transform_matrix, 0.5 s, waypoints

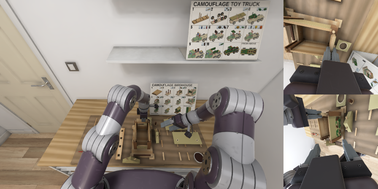R 390 -151 245, 9 67 -73, 10 -74 -67, 73. L 494 -4 166, -1 0 -100, 100 1 -1, 7. Base. Camera 25 0 867, 73 1 -69, 2 -100 0
right matrix: 0.991 0.098 0.091 0.390 0.011 -0.739 0.674 -0.151 0.133 -0.667 -0.733 0.245; gripper: 0.073
left matrix: -0.012 1.000 -0.009 0.494 1.000 0.012 0.003 -0.004 0.003 -0.009 -1.000 0.166; gripper: 0.007
base: 0.000 0.000 0.000

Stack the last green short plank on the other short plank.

left matrix: -0.012 1.000 -0.003 0.495 1.000 0.012 0.005 -0.005 0.005 -0.003 -1.000 0.130; gripper: 0.022
